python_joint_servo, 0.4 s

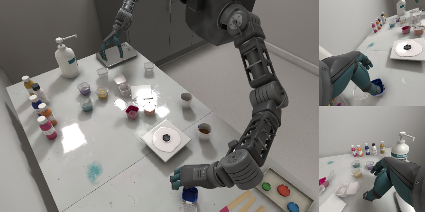R joints 57 67 -73 127 -139 40 -85, 504 -126 128, 8 65 -75, 99 -12 0, 66, tips 15 6 125, 21 87 126, 4 87 125, -13 87 122. L joints 26 62 2 61 88 -87 -54, 499 623 113, -7 -12 -99, -84 53 -1, 65, tips 15 -7 125, 21 -87 125, 4 -88 125, -12 -88 122. Torso joints 337. Base. Camera 720 836 787, -31 -60 -74, -89 45 0
right.servo_j([0.989, 1.166, -1.265, 2.209, -2.419, 0.704, -1.490])
right.gripper.move(0.066)
right.move_thumb(0.015, 0.006, 0.125)
right.move_index(0.021, 0.087, 0.126)
right.move_middle(0.004, 0.087, 0.125)
right.move_ring(-0.013, 0.087, 0.122)
left.servo_j([0.457, 1.083, 0.037, 1.064, 1.536, -1.527, -0.935])
left.gripper.move(0.065)
left.move_thumb(0.015, -0.007, 0.125)
left.move_index(0.021, -0.087, 0.125)
left.move_middle(0.004, -0.088, 0.125)
left.move_ring(-0.012, -0.088, 0.122)
torso.move(0.337)
base.move(0.000, 0.000, 0.000)

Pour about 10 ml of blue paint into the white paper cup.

right.servo_j([0.989, 1.167, -1.266, 2.210, -2.418, 0.703, -1.491])
right.move_middle(0.004, 0.088, 0.125)
right.move_ring(-0.013, 0.088, 0.122)
left.servo_j([0.698, 1.032, -0.104, 0.803, 1.471, -1.610, -1.156])
left.gripper.move(0.066)
